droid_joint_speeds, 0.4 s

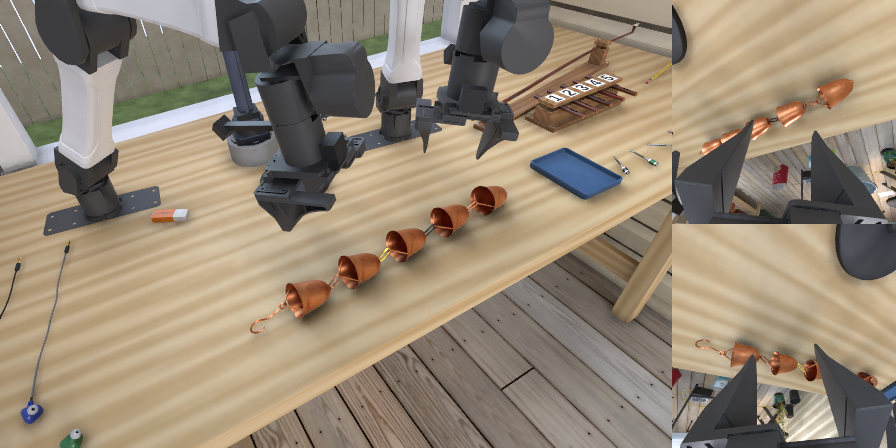R joints 46 32 67 72 85 1, 333 0 101, 5 17 -99, -71 70 8, 75. L joints 10 5 97 72 82 -22, 336 246 128, 8 -15 -99, 53 84 -9, 75. Camera 793 -101 470, -71 24 -66, 37 93 -6

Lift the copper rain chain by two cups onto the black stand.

[-0.07, 0.34, -0.46, -0.01, -0.35, -1.33, 0.00, -0.03, 0.00, 0.20, -0.29, -0.27, -1.10, 0.00]
